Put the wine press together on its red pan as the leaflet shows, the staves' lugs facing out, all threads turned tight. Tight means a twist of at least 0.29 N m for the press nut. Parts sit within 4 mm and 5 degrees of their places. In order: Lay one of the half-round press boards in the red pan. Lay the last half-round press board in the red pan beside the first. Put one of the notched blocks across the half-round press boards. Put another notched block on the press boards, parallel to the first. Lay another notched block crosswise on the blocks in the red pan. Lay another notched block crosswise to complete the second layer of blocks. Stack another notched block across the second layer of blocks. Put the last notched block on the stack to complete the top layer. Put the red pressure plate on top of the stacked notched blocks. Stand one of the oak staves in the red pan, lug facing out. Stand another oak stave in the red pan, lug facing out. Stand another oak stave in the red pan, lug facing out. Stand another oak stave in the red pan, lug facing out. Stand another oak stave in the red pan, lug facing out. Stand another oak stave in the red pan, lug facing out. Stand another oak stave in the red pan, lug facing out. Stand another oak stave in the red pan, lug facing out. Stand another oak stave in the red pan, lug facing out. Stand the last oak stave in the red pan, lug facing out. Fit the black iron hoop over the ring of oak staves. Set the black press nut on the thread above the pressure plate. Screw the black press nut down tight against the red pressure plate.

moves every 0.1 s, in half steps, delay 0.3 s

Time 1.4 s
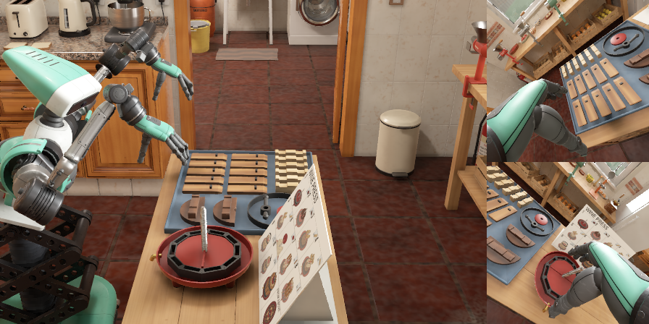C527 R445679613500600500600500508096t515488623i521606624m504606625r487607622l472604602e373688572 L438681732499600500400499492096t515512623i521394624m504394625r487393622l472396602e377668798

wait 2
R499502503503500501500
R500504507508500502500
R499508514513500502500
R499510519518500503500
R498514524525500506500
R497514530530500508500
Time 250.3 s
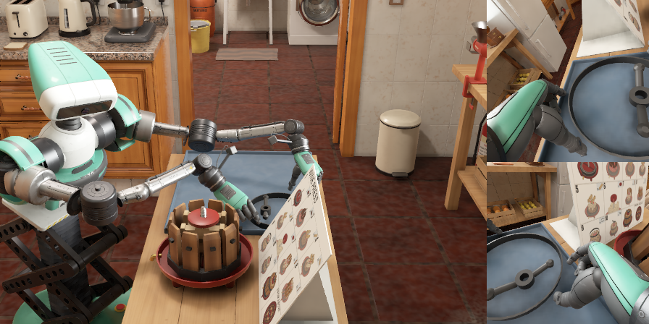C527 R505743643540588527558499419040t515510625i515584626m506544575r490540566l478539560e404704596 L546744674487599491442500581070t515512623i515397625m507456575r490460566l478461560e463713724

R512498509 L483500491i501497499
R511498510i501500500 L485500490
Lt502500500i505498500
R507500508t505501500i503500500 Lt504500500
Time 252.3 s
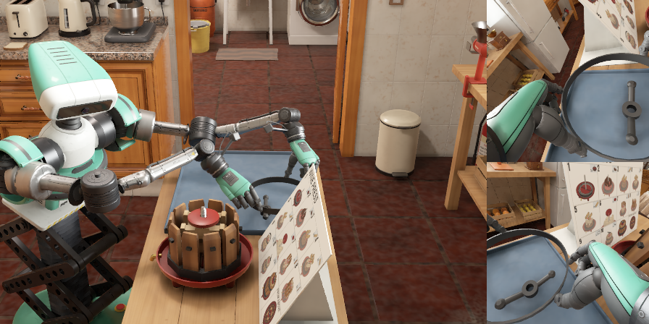C527 R506729643539588526558499419041t513508625i515585626m506544575r490540566l478539560e405696599 L543729671488599491439500580075t515513623i514391622m507456575r490460566l478461560e464711725

R460414447501494497500m500500497e464470447 L439414431t509496501
R453424439502494499500t505507500m500500497r500500497l500500497e456474440 L433428426500502500500t507495501
R448434435502494499500m500500497r500500497e452488438 L427438420i509510504
R445446430501492497500m500500497r500500497l500501498 L423446415501502502500
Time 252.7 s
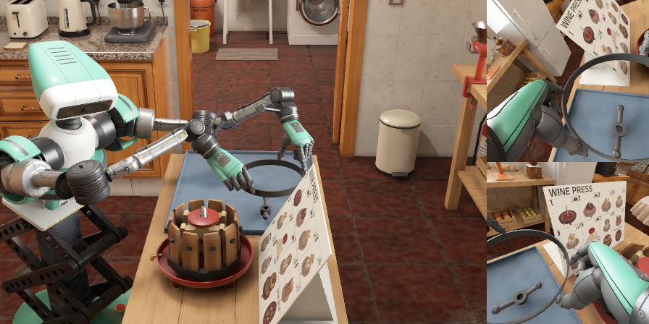C527 R500709633539588527560499420040t510508624i513583625m506544572r490540564l479539558e400684590 L536709662488599490437500578074t517514622i515393623m507456575r490460566l478461560e465704722

R440456426i503494500m500500497l500501498 L420456410t505495501
R438464422501492497500t506504501i503495500m500500497r500501498 L416464408499502503500t504496500i508511504
R436474422t506503501i503496500 L415474406i508511504
R436482422500492500500i503497500m501500500e424508445 L415482406500504500500t503496500i508511504e493494456
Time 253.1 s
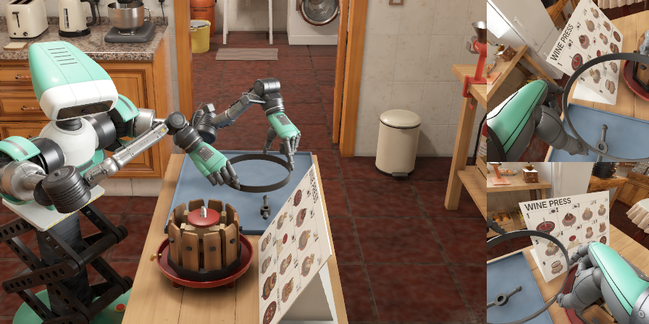C527 R489697617538588529562499421040t509509624i513584625m506544569r490540561l479540555e390682577 L524698648489599491435500576073t517513622i516393623m507456575r490460566l478461560e465701716

R436488422t506502500i503498500m500500502r500500501l500500501e420508450 L413490407500504500500t502496501
R436496422501492497500t506504500e418516455 L413498407500502500500t498495501
R436506422i502497500e417524461 L413508407
R437514423t506503501i502498501m500500501e414522467 L414514409499504503500t503496502i508507503
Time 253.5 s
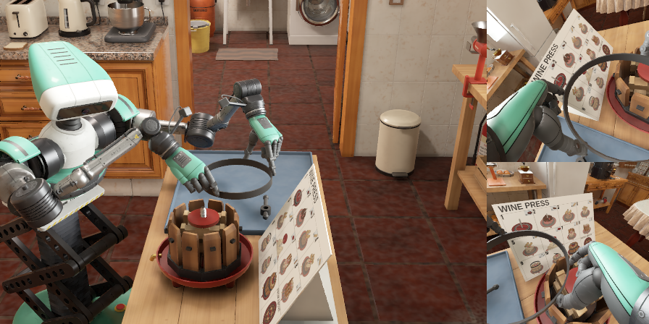C527 R475693599537588530564499423041t509508624i513583625m507544567r490541560l478540554e376684563 L510694630489599490434500575072t516513621i516396624m507456575r490460566l478461560e464700707

R444524433500494500500i502499501m500500501r500500501l501500501 L422524418t506497501
R455532447t506502501m500500502 L435532432i508505502
R469534467t507503500r500500502l501499501 L450534450t504497501
R486530487t507508500i503494500m501500500r499500500 L466530469t504497501i508503501
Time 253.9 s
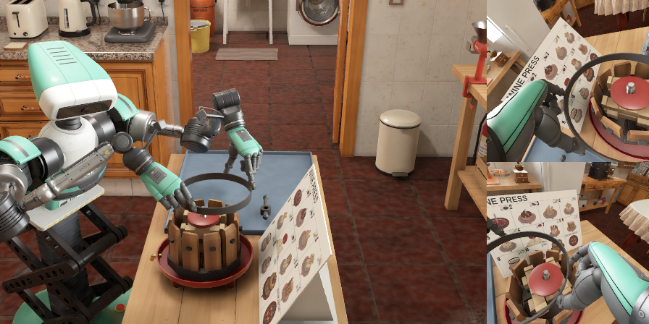C527 R462695581537588530565499424042t508507624i513583625m506544569r490541561l478540555e358687554 L496696613488599490431499573069t513511622i516398625m507456575r490460566l478461560e462701698

R497520502t507510501i503492500m500500497r500501498l500500498 L477520481t502497501i508502501
R502508508t507508501i503493500r500500497 Lt504497501
Rt507506501i503495500m500500497r500501497 Li508501501
Rt507504500i503497500m500500499r500501499 Lt504497501i508500501
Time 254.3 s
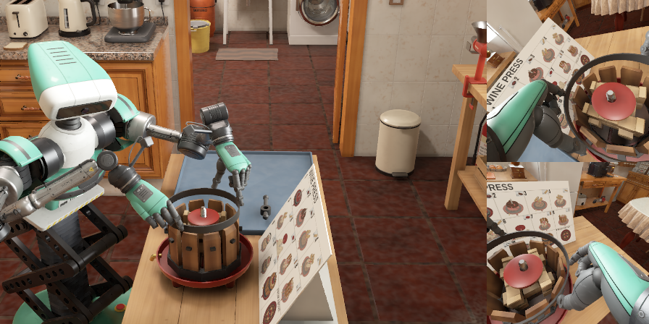C527 R455702573536588531566499425041t508508624i513583625m507544570r490541562l479539556e346692551 L490703605488599490431499573069t515512622i516398625m507456575r490460566l478461560e460705693

Ri502501500m500500501r500500501 Lt500501501i508500501
Rt502497500i500505500m500500506r500499504l500499503 Lt498503500i501498499
Rm500500506 Lt500503500i495496498
Rt500497500i500503500m500500505 Lt500502500i494496499
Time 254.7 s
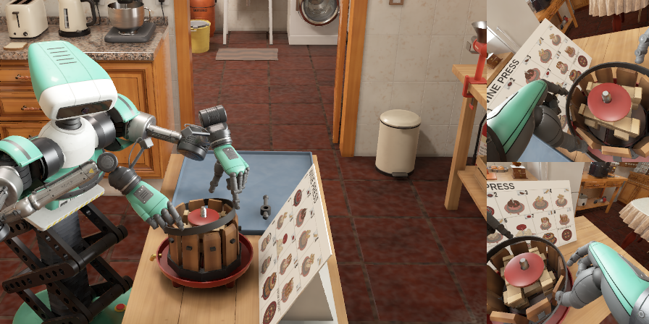C527 R456703574536588531567499426034t514512624i515579625m506544567r490542559l479540554e346692551 L488703604488599490433499574066t518509623i522399626m507456575r490460566l479461560e460705693

Rm500500503r500500502l500500502 Lt498501500i494498499
Rr500500502 Lt498500500
Rr500500502l501500502 Li498500500
Rr500500502 Le504494507
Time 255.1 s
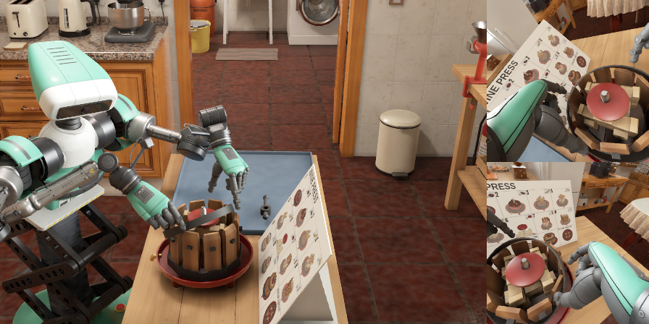C527 R456703574536588531567499426040t515509624i515584625m506543573r490541563l478539557e346692551 L488704604488599490434500575073t517513623i518394624m507456575r490460566l479461560e460706693

Le512478521
Le516462532
Le515454538
Le511450535
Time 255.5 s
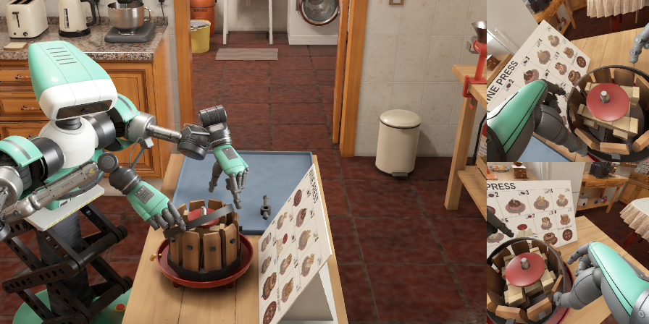C527 R456703574536588531567499426040t515509624i515584625m506543574r490540566l479539559e346692551 L488703603488599490434500575072t515512623i515395624m507456575r490460566l479461560e460705693

Le509450532
Le506450529
Le502448527
Le499454522
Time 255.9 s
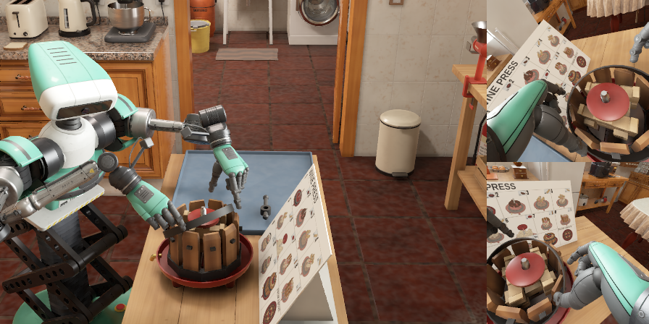C527 R456703575536588531567499426040t515509624i515584625m506543574r490540566l479539559e346692551 L488704604488599490434499575072t515512623i515395624m507456575r490460566l479461560e463696700

hold
hold
hold
hold
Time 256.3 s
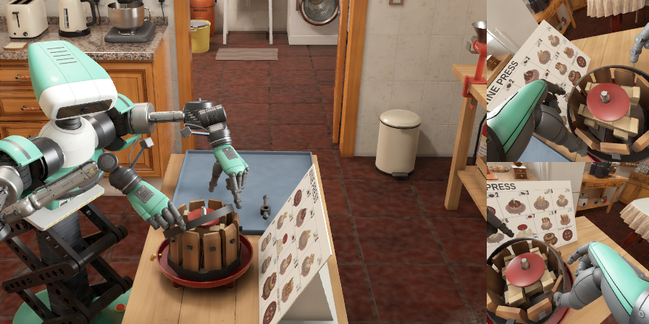C527 R456703575536588531567499426040t515509624i515584625m506543574r490540566l479539559e346692551 L488704604488599490434499575072t515512623i515395624m507456575r490460566l479461560e463686705

hold
R491498493497498499500t500495500i500505500 L506500510498498497500t500495501i500505501
R485500486496496498500t500493500i500508500 L514504520495496496500t500489502i500510502
R479502480490492494500 L518512531490492494500t500492501
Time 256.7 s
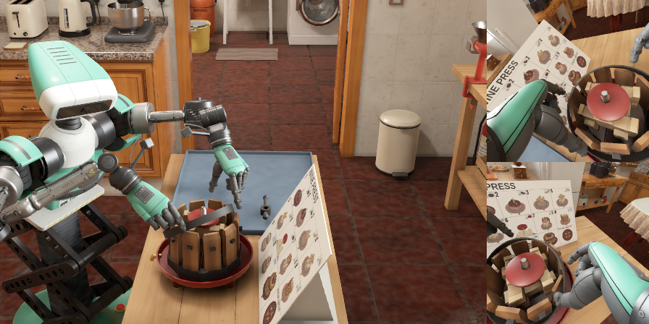C527 R456703574536588531567499426040t515509624i515584625m506543574r490540566l479539559e346692551 L488704604488599490434499575072t515512623i515395624m507456575r490460566l479461560e463685705

R478502478483488491500i500503500 L515518538486488492500t500494500i500506500
R485502486477484488500 L503524537480484489500t500497500i500504500
R494502494474482487500t500499500 L491530533476480486500i500501500
R502504499474480487500 L485534530475480485500t500492501i500507501m500500499r500500499l500500499e501526569
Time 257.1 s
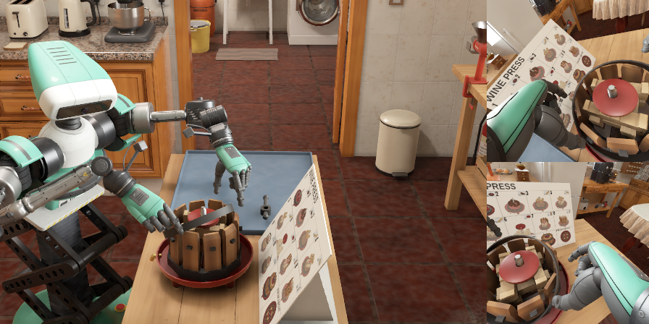C527 R453703571537588528570493429050t515503624i515592625m506543574r490540566l479539559e342693551 L491705608492598485431505572058t515503625i515404626m507456575r490460566l479461560e464687711

R503504498474480487500 L483534526475480485500t500498500i500501500m499500500r500501500l501500500
R504506500473480486500 L482534524474480487500t500496500i500504500r499500500
R505506501473480486500 L480532521474480487500t500489500i500511500m500500497r500500498l500500498
R506506503473480486500 L480534521475480485500t500499500i500501500m501500500r500499500l500500501
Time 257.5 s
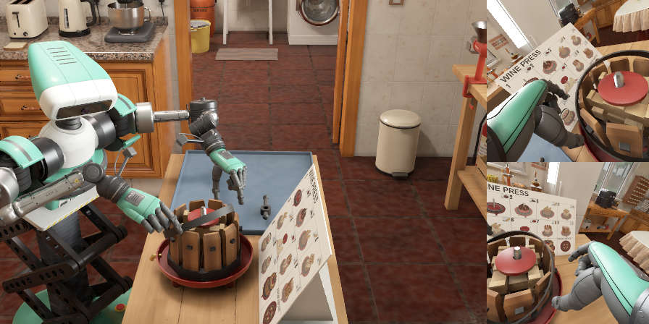C527 R452704569543589518577475441051t515502624i515592625m506543575r490540566l479539559e335695550 L490711614506595468423525559049t515497625i515410626m507456574r490460566l478461559e465693725

R506506503474482487500 L479534519475480485500t500505499i500494499m500500501r500500501l500500501
R506506503476482486500 L479532519476480486500
R507506505480484489500 L480528514477484488500
R511506510486488492500 L483516503486488492500i500499500
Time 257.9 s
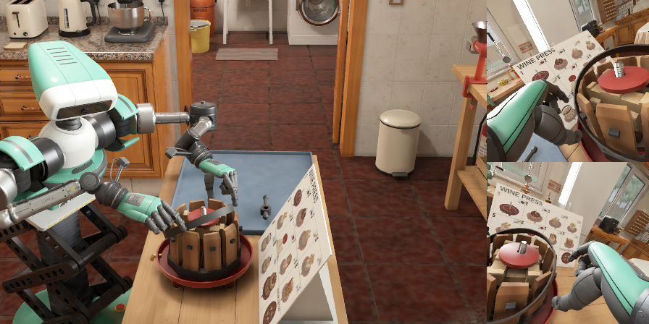C527 R454705569550586507581457459051t515502624i515592625m506543575r490540566l479539559e331697550 L486718618521586453420543542042t515492625i515414626m506456573r490460565l479461559e464700734

R511506515493494495500e504498500 L486504492493494495500
R507504512 L491498489
hold
hold
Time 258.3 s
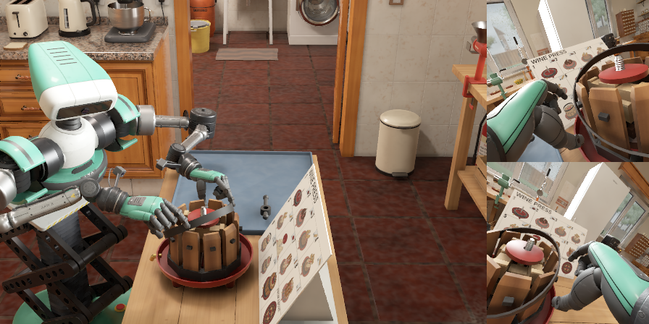C527 R456706570555583502581447474051t515502624i515592625m506543575r490540566l479539559e330698551 L482722619533577445420553527052t515499624i515408625m506456574r490460566l479461560e462707737

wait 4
R499500498
hold
hold
hold
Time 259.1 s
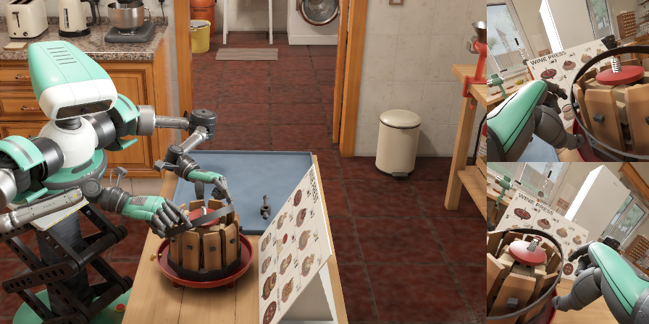C527 R457707572556583502580446474051t515502624i515592625m506543575r490540566l479539559e330698551 L482722618533577445420554526052t515498624i515408625m506456574r490460566l479461560e463708735

R501500506 L494498497
R504502511499500503500 L489498490499500503500
R508504514 L488498488
R507504512 L491498489
R507502512 L494496490e504494486
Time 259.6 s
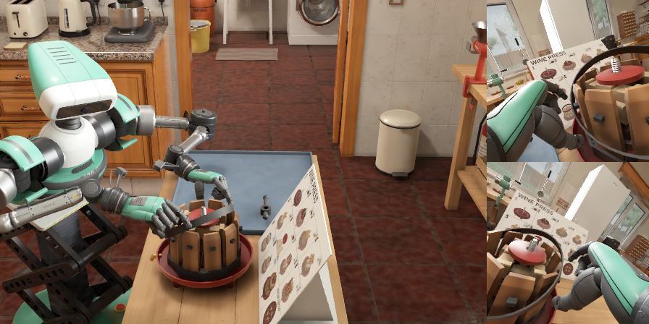C527 R457707572556583502580446474051t515502624i515592625m506543575r490540566l479539559e330698551 L482722618533577445420554526052t515498624i515408625m506456574r490460566l479461560e463708735

R504502511 L494494490e504492486
R504502511 L491494489
R505502513 L491496489
L492496491t502499501
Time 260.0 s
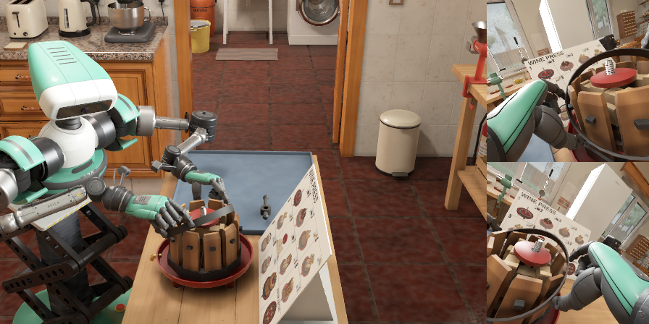C527 R458708574555584501581447474051t515502624i515592625m506543575r490540566l479539559e333698550 L480722616533577445419553526052t515499624i515408625m506456574r490460566l479461560e463707732

Rt503501501i503499501 Li503501501
Rt505501501i504499501 Lt505499501i505501501
hold
Li504502501
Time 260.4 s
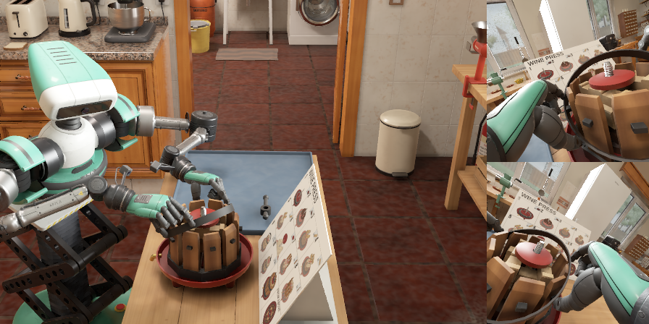C527 R458708575555583501581447473052t512501624i512592625m506543575r490540566l479539559e334699550 L479721615533577445419553525052t512499624i512407625m506456574r490460566l479461560e464707730

R503504510501500497500t503506501i502494501m500500499r500500499 L493498492497500499500t504494501i503506501m500500499r500500499l500500499
R504504511502502496500t503510501i502490501m500500497r500500497l500500498 L492498491497498502500t503489501i503511501m500500497r500500497l501500497
R504504511502502496500t503512501i502488501 L492498491497498502500t504487501i503513501
R504506511502502496500m500500497r500500497l501500497 L492498491497498502500m500500497r500500497l501499497
Rm500500497r500500497 L492498491t506489501i503511501m501500497r500500497l501500497
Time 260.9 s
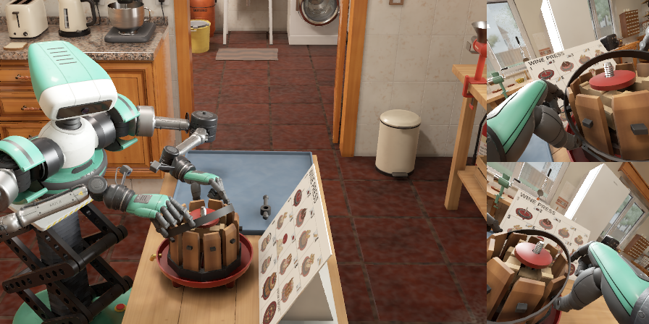C527 R458708575556583500580446472052t511501624i513592625m506544574r490541565l479539559e334699550 L479721615534577445418553524052t511499624i512408625m506456574r490460566l479461559e464707730

R503504510502500499500i503490501m500500497l501501497 Lt506491501i503510501m501500497r500500497l500500498
Rt507510501i503491501m500500497r500500497 Lt507492501i503509501m500500497r500500497l500500498
Rt507509501m500500497l500500498 Li503508501m500500497r500499497l500500498
Rm500500497r499500497l500500498 L493496492t507493501m500500497l500499498
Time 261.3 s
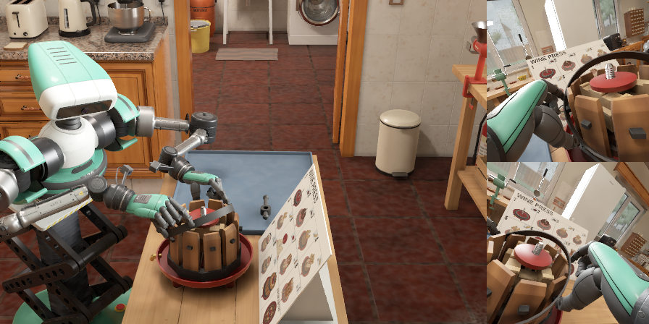C527 R459708575557582500578445470050t508502624i512590625m506544570r490540562l479539556e334699550 L479721614534576445417552521050t508497624i512409625m506456570r490460562l479460555e464708728

R503500510m500500497l500500498 L493494492m500500497r500499498l500499498
R503496510i503491501m500500497r500501498l500501498 L493488492i503508501m500500497
R504492511 L491484493m500499498r500499499l500499499
R503488512 L491482496
